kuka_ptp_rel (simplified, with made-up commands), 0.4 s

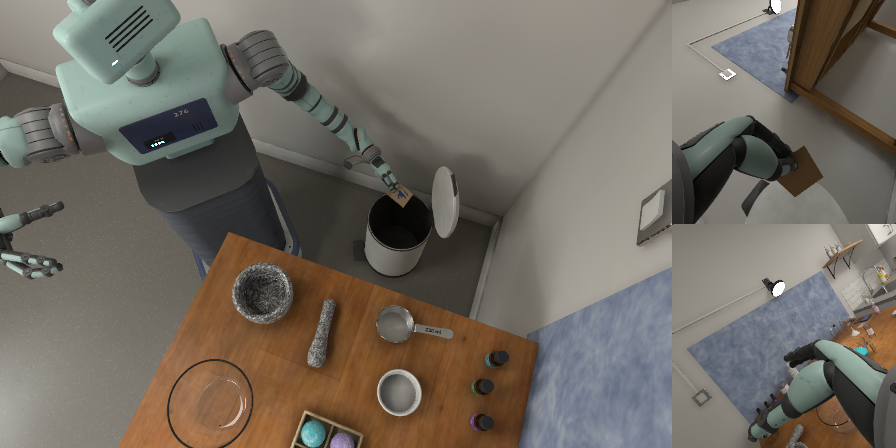R joints -20 100 61 134 -98 20 -70, 402 -184 1274, 21 97 -8, 98 -20 9, 81, tips 13 -10 103, 18 89 104, 3 90 105. L joints -20 16 24 64 -27 53 13, 247 527 598, 69 25 -68, -69 -6 -72, 0, tips 13 -34 104, 16 -43 105, 4 -43 105. Torso joints 202. Camera 807 113 1873, -38 14 -92, 41 91 -3

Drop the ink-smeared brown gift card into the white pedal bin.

R: PTP_REL {A1 0.12, A2 -0.27, A3 0.21, A4 -0.18, A5 1.37, A6 0.38, A7 -1.50}
L: PTP_REL {A1 4.44, A2 -0.35, A3 3.57, A4 -8.27, A5 1.22, A6 1.42, A7 -4.47}
L: GRIP(0.4)
